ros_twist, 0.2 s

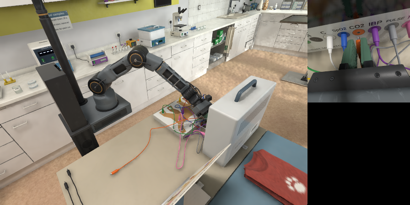R 386 -584 115, -1 -85 -53, -100 2 0, 11. Base. Camera -221 -885 699, 49 65 -58, 75 -65 -8

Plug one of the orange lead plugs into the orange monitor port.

twist: {linear: {x: -0.002, y: -0.010, z: -0.001}, angular: {x: 0.00, y: 0.00, z: 0.00}}
gripper: {position: 0.000}
cmd_vel: {linear: {x: 0.000, y: 0.000}, angular: {z: 0.00}}
